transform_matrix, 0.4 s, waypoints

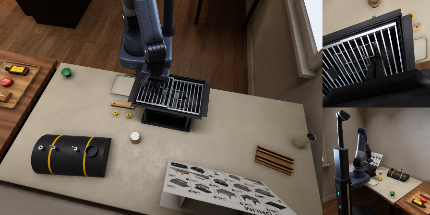R 344 103 928, 0 0 -100, -18 -98 0, 3. Base. Camera 821 132 1630, -47 0 -88, -3 100 1
matrix: 0.983 -0.183 0.004 0.344 -0.183 -0.983 -0.002 0.103 0.004 0.001 -1.000 0.928; gripper: 0.003
base: 0.000 0.000 0.000

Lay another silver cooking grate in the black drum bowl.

matrix: 0.983 -0.183 0.005 0.344 -0.183 -0.983 -0.002 0.101 0.005 0.001 -1.000 0.920; gripper: 0.000
